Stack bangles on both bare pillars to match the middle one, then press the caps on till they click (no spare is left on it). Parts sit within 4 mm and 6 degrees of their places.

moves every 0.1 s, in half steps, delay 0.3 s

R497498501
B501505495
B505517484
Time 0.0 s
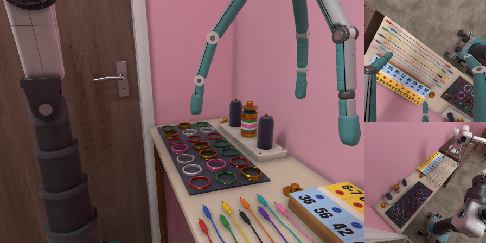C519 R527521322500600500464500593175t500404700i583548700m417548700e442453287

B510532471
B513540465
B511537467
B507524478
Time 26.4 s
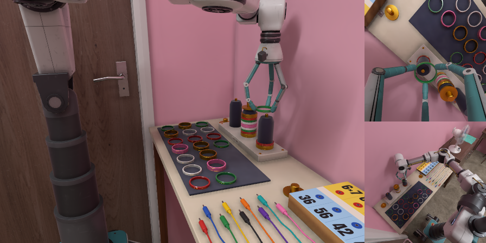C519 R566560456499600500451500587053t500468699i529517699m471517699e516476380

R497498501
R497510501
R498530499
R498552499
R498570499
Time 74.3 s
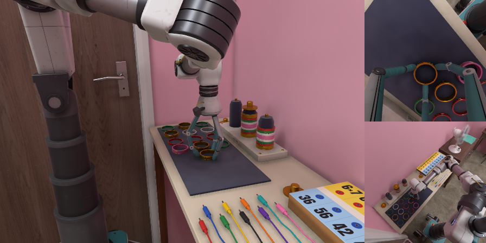C519 R518597450500600500450500587053t500468699i529517699m471517699e508496364

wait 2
R499470502
R505442504
R521408506
R538392507
R566388511
R587398512
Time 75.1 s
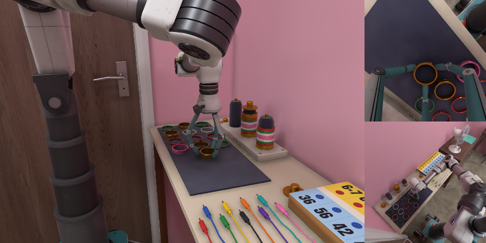C519 R518594450500600500450500587053t500468699i528517699m471517699e508494363

R605412515
R615422516e519454535
R621428518e519456541
R623432519e520460550
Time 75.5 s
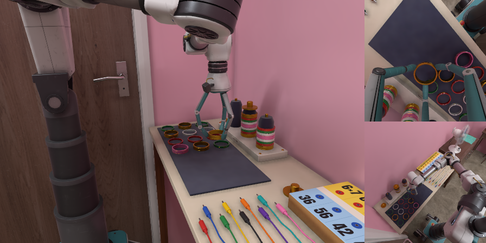C519 R527578451500600500450500587053t500468699i528517699m471517699e510486363

R625436520e519464554
R621444518
R603464514
R577488511
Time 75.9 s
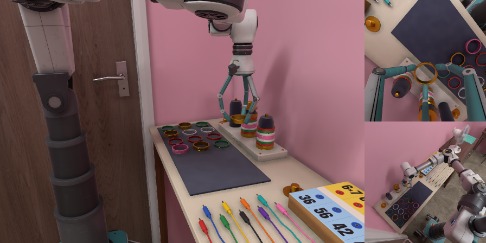C519 R546566453499600500450500587053t500468699i528517699m471517699e513479370

R547500506
hold
hold
R499498502499500497500
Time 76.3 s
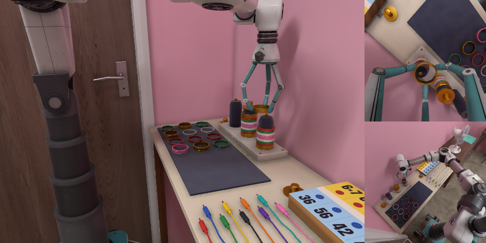C519 R564560456499600500450500587053t500468699i528517699m471517699e516475379

hold
hold
R497512501
R496530499
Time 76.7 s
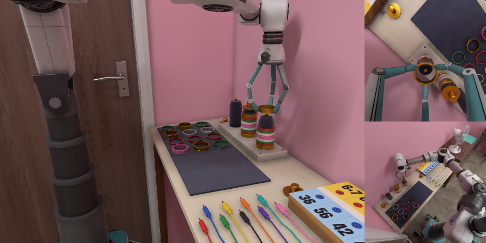C519 R567560456499600500450500587053t500468699i528517699m471517699e516476380

R496548499
R496554499
R496552501
R497546501t500508498i488492497m512494497
